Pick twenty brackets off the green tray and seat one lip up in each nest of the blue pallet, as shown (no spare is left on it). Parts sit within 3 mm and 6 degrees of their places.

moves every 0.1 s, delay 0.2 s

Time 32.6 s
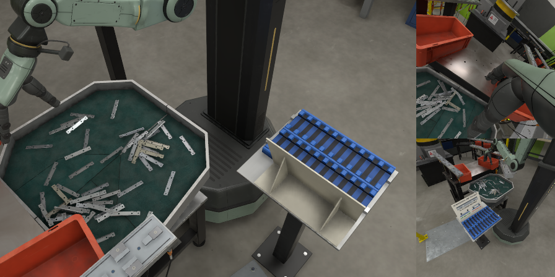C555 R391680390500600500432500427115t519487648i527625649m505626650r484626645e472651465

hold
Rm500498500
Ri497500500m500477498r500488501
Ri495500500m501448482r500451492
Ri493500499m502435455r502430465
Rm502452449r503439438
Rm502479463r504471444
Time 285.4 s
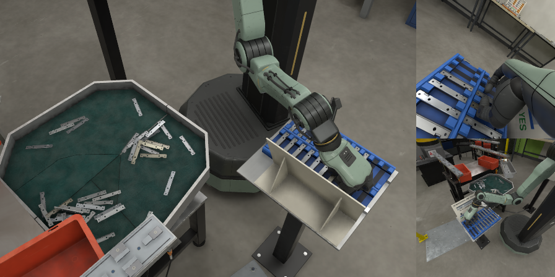C555 R585732378509600504574496432006t523538628i524573631m508554576r486552567e528703470

Ri500499500
Rt498496502i499501500m500499507r500498506
Rt498501501i499501500m500498514r500496512
Rt499500500i500499499m500499512
R499498500t499502499i500496498m500500505r500499505
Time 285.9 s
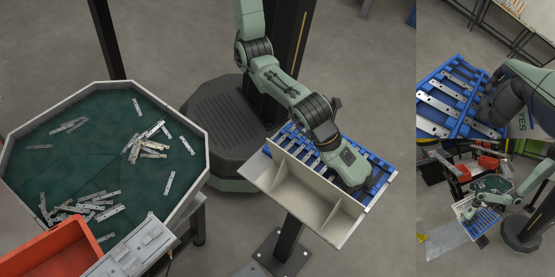C555 R585732378509600504574496432007t524536628i524573631m508553580r486551571e528703469

R498493501t499501501i500501500m500500502r500500502
R495484506498500504500t499501501
R489478513496500509500
R480480522497504507500
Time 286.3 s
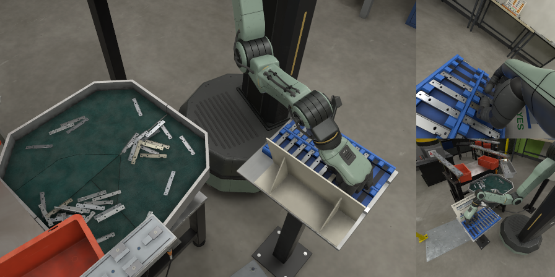C555 R584729379506600503574497432005t522538629i524573630m508552589r486548579e528703470

R470487530499509503500
R463493535500514501500
R462498537501518500500
R461500537501521500500
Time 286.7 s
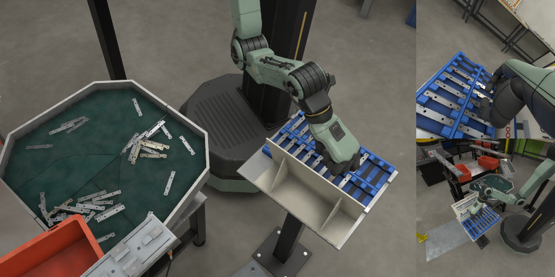C555 R574722389500600499567499426005t522538629i524574631m508552590r486548580e525707477

R460501537501523501500
R458501535502523501500
R457501533501524501500
R455501530501525501500
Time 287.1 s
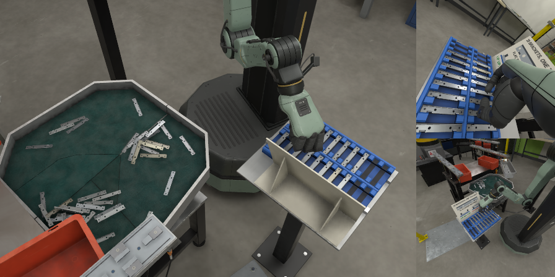C555 R556722405501600499539499408005t522538629i524574631m508552590r486548580e518714496

R453501527501526501500
R451502524501526501500
R450502522501527501500
R449502519501528501500
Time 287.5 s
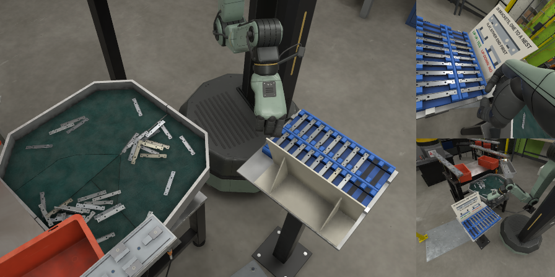C555 R535723417501600499501499400005t522538629i524574631m508552590r486548580e512716513

R448502517501528501500
R447502515500528501500
R447503513500529501500
R447503512501529502500
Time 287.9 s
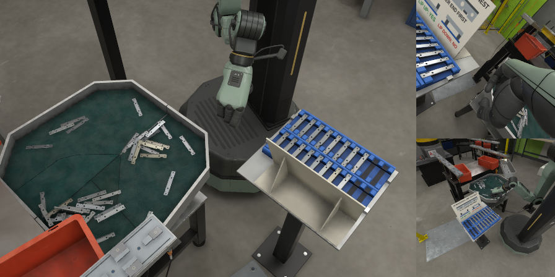C555 R509724426501600499456500410005t522538629i524574631m508552590r486548580e510716526

R446503512501529502500
R447503512501529501500
R447503512501529501500
R446503511501529502500
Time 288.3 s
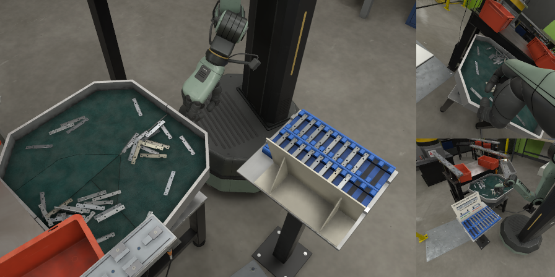C555 R489725431501600500425501434005t522538629i524574631m508552590r486548580e511716526

R447504511500528502500
R447506511500528502500
R447507512501528502500
R447508512501527501500
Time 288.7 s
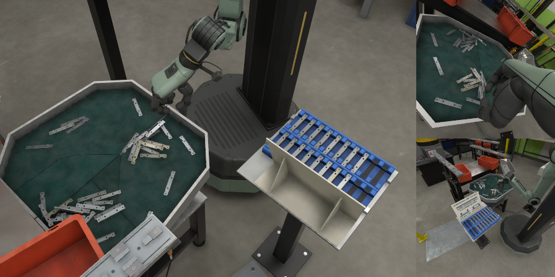C555 R465727435501600499404501471005t522538629i524574631m508552590r486548580e512716519

R447509511501526501500
R447510511501525502500
R448511512500525502500
R448512512500524501500
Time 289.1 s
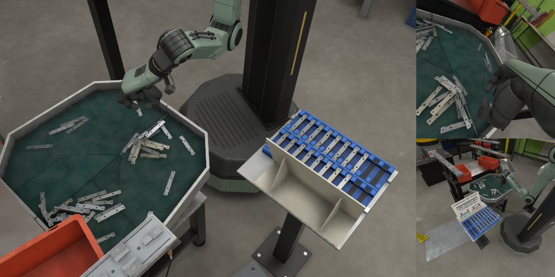C555 R442731440501600500401501512005t522538629i524574631m508552590r486548580e507716509

R448512511501523501500
R449511511501521502500
R451510511500519502500
R456509510500516501500
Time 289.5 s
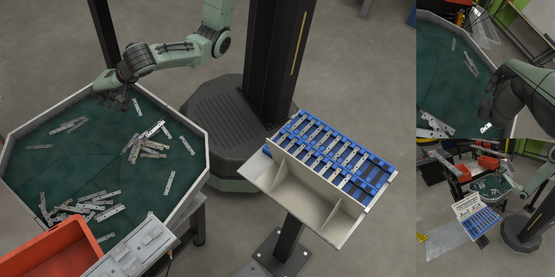C555 R419736445501600500411501546005t522538629i524574631m508552590r486548580e497713498

R462508508500512501500
R469507506500507501500
R476505505
R486503503
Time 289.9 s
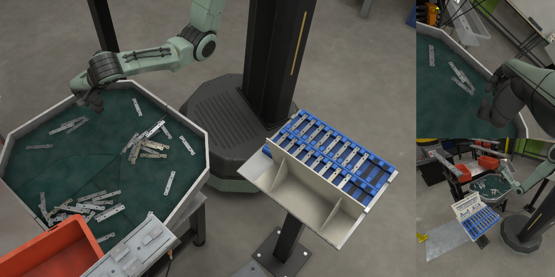C555 R399741449501600500423501564005t522538629i524574631m508552590r486548580e484709490

R495501501
hold
hold
R494506493501502501500
R488513486501503502500
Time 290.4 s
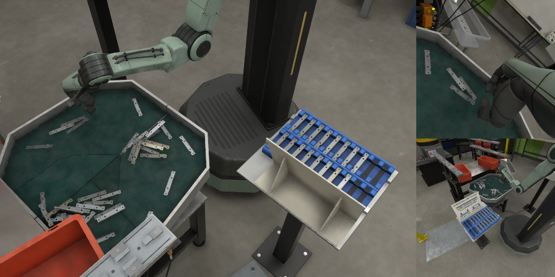C555 R395741450501600500423501564005t522538629i524574631m508552590r486548580e482708490

R487517483501503501500
R487517484501503501500
R490517488501503502500
R495517492501503502500
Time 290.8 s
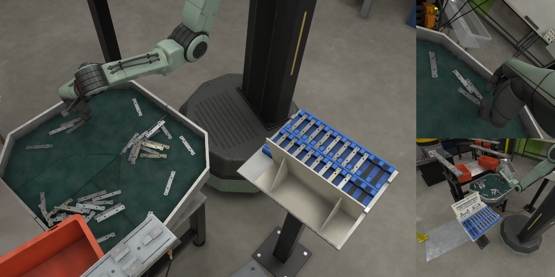C555 R390747444499600502426498568005t522538629i524574631m508552590r486548580e477705483

R498514496
R499511499
R500506500
hold
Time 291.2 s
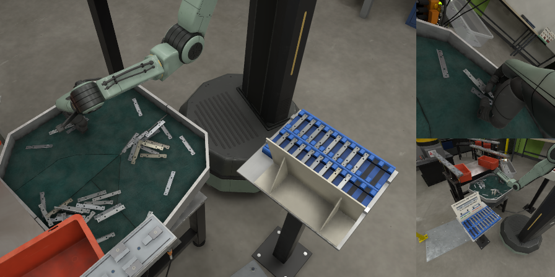C555 R388754441497600503429496570005t522538629i524574631m508552590r486548580e476703481

hold
Rt500502500i500500501
Rt500505500i500496501
hold
Rt500504500i500496501
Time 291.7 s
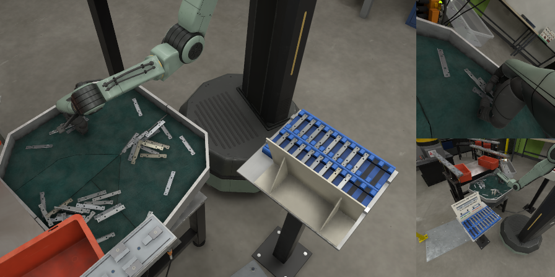C555 R388755441497600503429496570004t522539629i524573630m508552590r486548580e476703481

Rt500499500i500501501
R501503500t500501499i500499500m500500499r500500499
Rt501503497i501497498m500500497r500500497
Rt501505497i501495498m500499496r500500496
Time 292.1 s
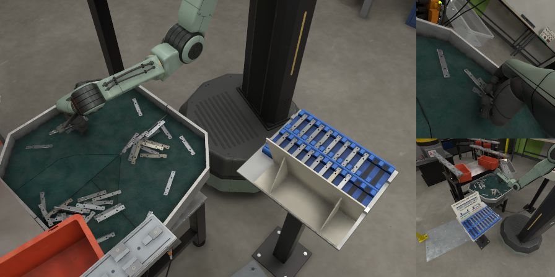C555 R388754441497600502429496570000t522542629i524571630m508552590r486548580e476703481

Rm500500496
Rm500500496r500500497
Rm500500496r500500497
Rm500500496r500500497
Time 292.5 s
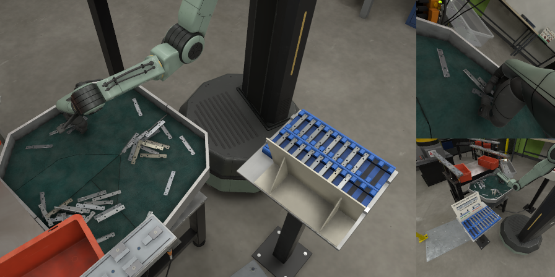C555 R388755441497600503429496570000t522543628i525570629m508552585r486548576e476703481

Rm500500496r500501497
Rm500500496r500501497
Rm500500496r500501497
Rm500501497r500501497
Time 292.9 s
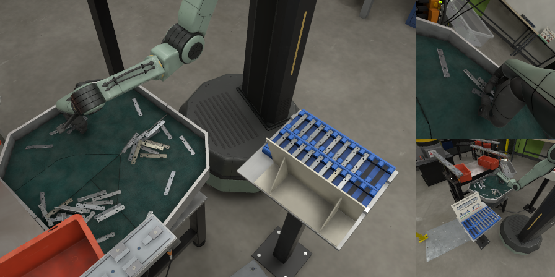C555 R388755441497600503429496570000t522543628i525570629m508552580r486549572e476703481

hold
Rm500502499r500501498
Rm500501499r500502499
Rm500501499
hold
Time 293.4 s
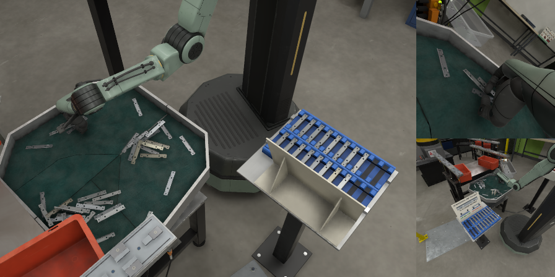C555 R388755441497600503429496570000t522543628i525570629m508554576r486551568e476703481

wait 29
R501501500
R501498500
R501495500
R500490500t501505498i500495498
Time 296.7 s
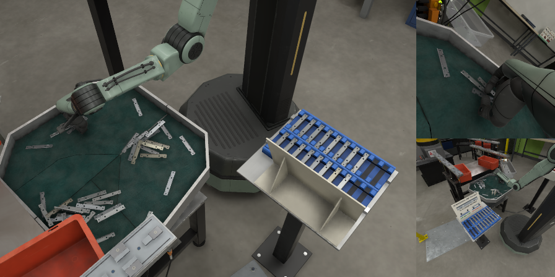C555 R388754441497600503429496570000t522543628i525570629m508554576r486552568e476703482

R500485500
R500480500i501495498
R500479500
R499486500t501506498
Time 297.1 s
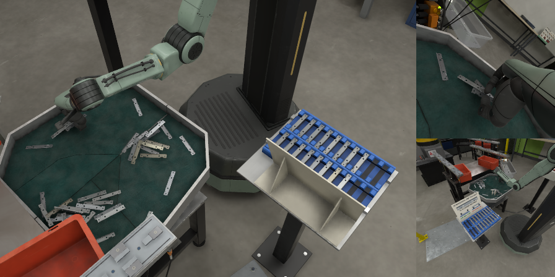C555 R388749441497600503429496570000t522543628i524569630m508554576r486552568e476703481

hold
R500500500
hold
hold
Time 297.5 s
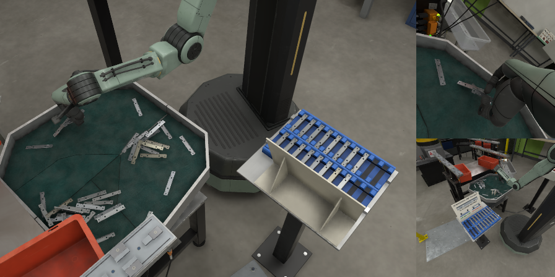C555 R388745441497600503429496570000t522543629i525569630m508554576r486552568e475703481

R513496498
R527492496500499500500
R538490494500493500500
R544489493500487499500
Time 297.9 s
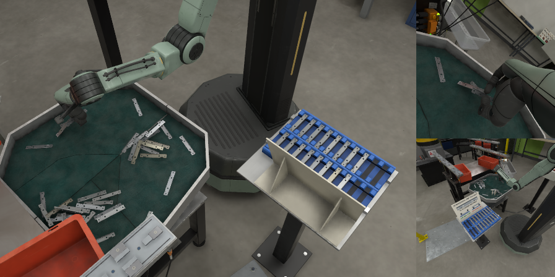C555 R392743440497600502428496570000t522543629i525569630m508554576r486552568e476703481

R548488493500484499500
R549487493500483500500
R550487493501481499500
R550487492501480499500
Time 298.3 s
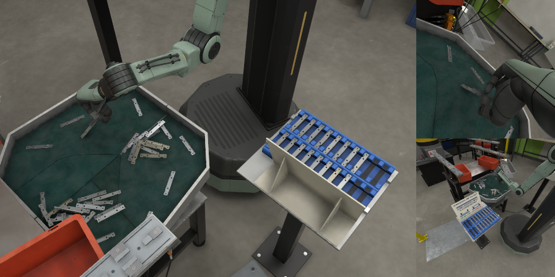C555 R412738438496600502416496554000t522543629i525569630m508554576r486552568e489709488

R550487492500479499500
R550487493500479499500
R551488493500478499500
R551490492500477499500
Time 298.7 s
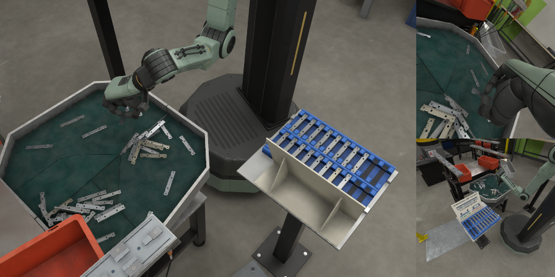C555 R434732435496600501404495526000t522543629i525569630m508554576r486552568e501714498

R551491492500477499500
R551492492500477498500
R552494492500476498500
R552495492500475499500
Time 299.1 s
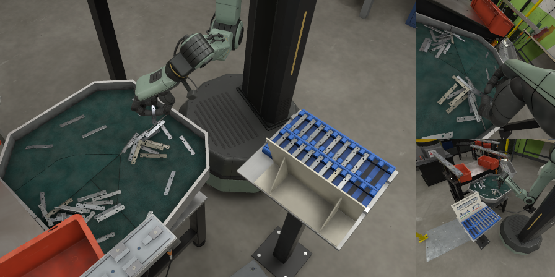C555 R460727431495600500401495487000t522543629i525569630m508554576r486552568e510716510

R552496492500475499500
R552497492500475499500
R552498492500475498500
R552498492500475498500
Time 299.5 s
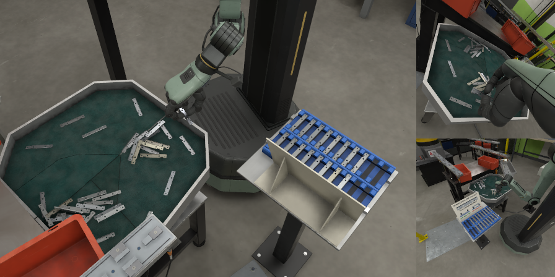C555 R480725428495600499411495456000t522543629i525569630m508554576r486552568e511716517

R552498492500475499500
R552498491500474499500
R552498491500474498500
R552498490500475498500
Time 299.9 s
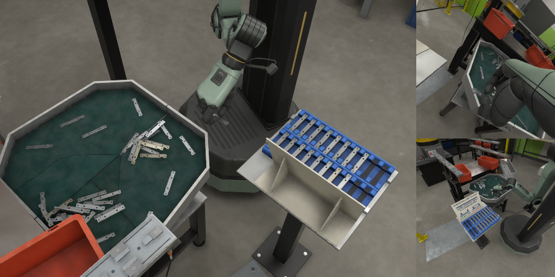C555 R503724425495600498434495425000t522543629i525569630m508554576r486552568e510716522

R552498488500475499500
R551499487500475499500
R551499486500475498500
R551498485500476498500
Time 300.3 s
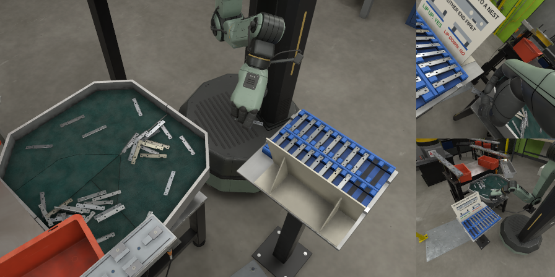C555 R526723421496600497467496406000t522543629i525569630m508554576r486552568e510716520

R550498483500477499500
R550499481500477499500
R549500479500477499500
R548499478500478498500
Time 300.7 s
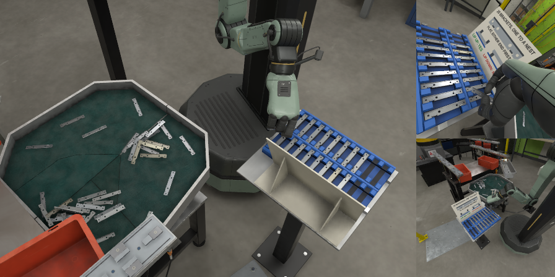C555 R549722414498600497502497400000t522543629i525569630m508554576r486552568e514716511

R548499477500479498500
R548499476500480499500
R547500475500480499500
R547500475499481498500
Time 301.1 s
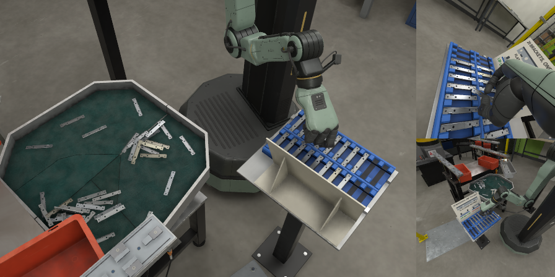C555 R573722404499600497538498407000t522543629i525569630m508554576r486552568e523713494

R545500476499483498500
R542500478499486499500
R536505481499491499500
R529510484499496499500
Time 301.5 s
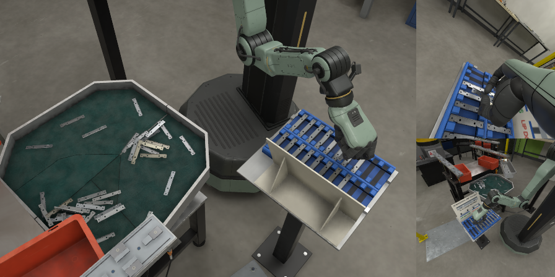C555 R591723394500600497559498419000t522543629i525569630m508554576r486552568e530709484

R522513488
R515513492
R508509496
hold
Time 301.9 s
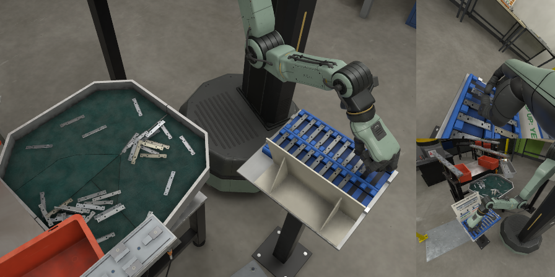C555 R602727388500600497563498423000t522543629i525569630m508554576r486552568e536705477

hold
hold
R500504500500499500500
R500508500
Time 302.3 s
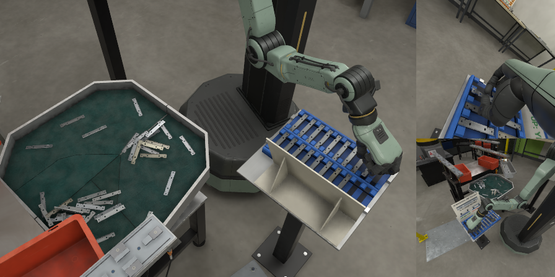C555 R604729388501600496563497423000t522543629i525569630m508554576r486552568e537705477

R499508500500499500500
R499506500
R500504500
R500503500t501504498
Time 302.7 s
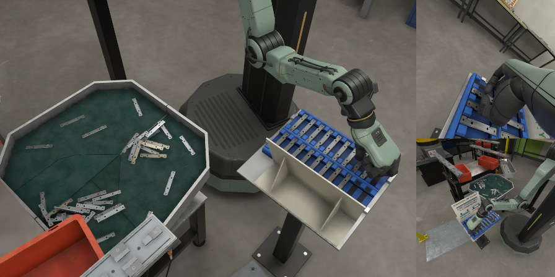C555 R604732388501600497564497423000t522543629i525569630m508554576r486552568e536705477

Rt500501499i500498499
Rt500499500i500501500
hold
Rt500499500i500502500
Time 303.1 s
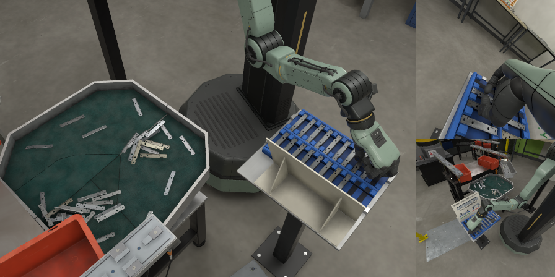C555 R604732388501600496564497424000t522543629i524569630m508554576r486552568e536705478

R500502501t500498500
Rt500496501i500503500
Rt500495501i500502500
Rt500495502
R500502500
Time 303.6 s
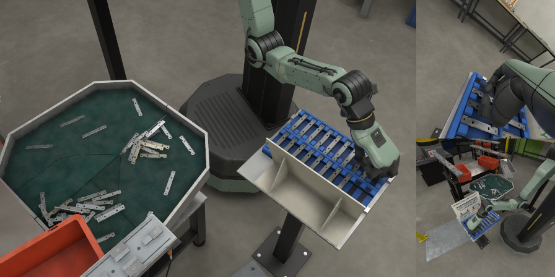C555 R604732388501600496564497424001t522543628i524572630m508554576r486552568e536705478

Rt501496502
hold
Rt501496502
R499501501t500496502
R499497501
R498491502t500495502
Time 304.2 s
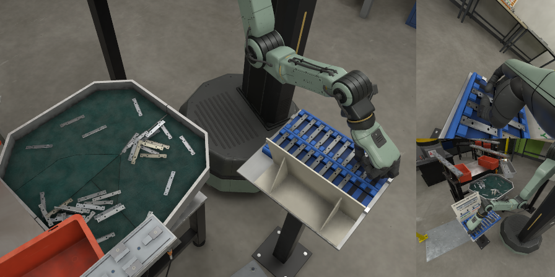C555 R604732388501600497564497424005t523540628i525573630m508554576r486552568e536705477

R492483505502500500500t500497501m500500501r500500501
R483478508504500501500t500501499i500501500m500499506r500498505
R471481514m500499507r500497508
R461488520t499503499i499501501m500500507r500497508
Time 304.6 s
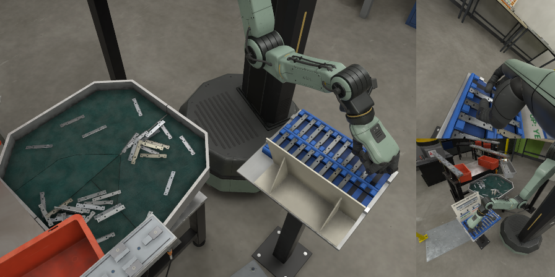C555 R600726390500600499564499423009t523536630i524573630m508554577r486551569e535705477

R456494524501501500500m500500507r500499506
R453498525t500501500m500500506r500499504
R452500525501501501500m499499505
R451501524501502501500
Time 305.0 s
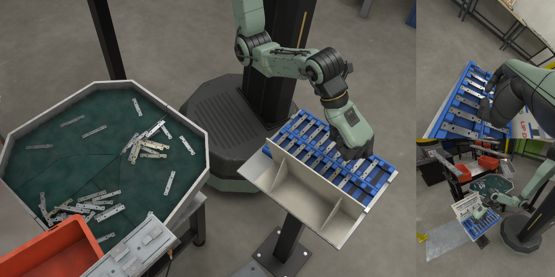C555 R581722400501600499564499423006t522538629i524574631m508553587r486549578e526710486

R451501524r500500501
R451501523501501501500m500500501
R450501521501502501500
R449501519
